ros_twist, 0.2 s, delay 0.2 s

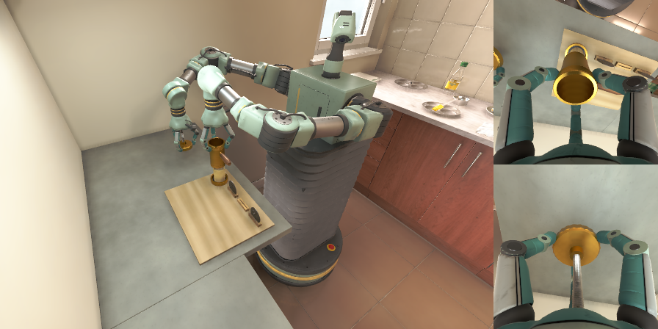R 525 -333 79, -1 1 -100, 98 -22 -1, 68, tips 0 -41 146, 37 22 146, -36 21 146. L 467 -99 189, 0 0 -100, -73 68 0, 58, tips 0 36 146, 32 -18 146, -32 -19 145. Base. Camera 770 580 668, -43 -66 -61, -85 53 2

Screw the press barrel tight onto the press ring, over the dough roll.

right_twist: {linear: {x: 0.000, y: 0.000, z: 0.000}, angular: {x: 0.00, y: 0.00, z: 0.00}}
right_gripper: {position: 0.053}
right_thumb: {thumb_x: 0.000, thumb_y: 0.000, thumb_z: 0.000}
right_index: {index_x: 0.000, index_y: 0.000, index_z: 0.000}
right_middle: {middle_x: 0.000, middle_y: 0.000, middle_z: 0.000}
left_twist: {linear: {x: 0.000, y: 0.002, z: 0.000}, angular: {x: 0.00, y: 0.00, z: 0.00}}
left_gripper: {position: 0.043}
left_thumb: {thumb_x: 0.000, thumb_y: 0.000, thumb_z: 0.000}
left_index: {index_x: 0.000, index_y: 0.000, index_z: 0.000}
left_middle: {middle_x: 0.000, middle_y: 0.000, middle_z: 0.000}
cmd_vel: {linear: {x: 0.000, y: 0.000}, angular: {z: 0.00}}
